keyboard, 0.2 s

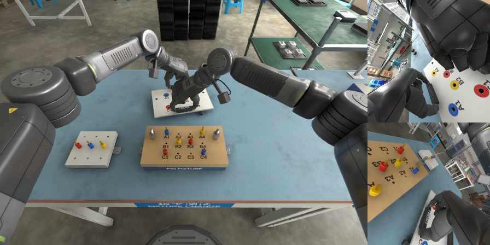R -1 442 412, -4 98 20, -99 0 -17, 37, tips 15 9 124, 16 78 125, 7 43 71, -10 41 63, -21 39 56. L -24 442 542, -3 98 20, -98 0 -18, 35, tips 16 -12 124, 15 -82 126, 6 -43 67, -10 -40 59, -21 -40 54. Base. Head 0 44. Camera 1280, 0 79 62, 100 0 0

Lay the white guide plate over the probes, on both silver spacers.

R> r19 s17 e1 x15 middle 0 0 -1 ring 0 0 -1 L> d2 r20 s17 e1 x15 middle 0 0 -2 ring 0 -1 -1 little 0 -1 -2
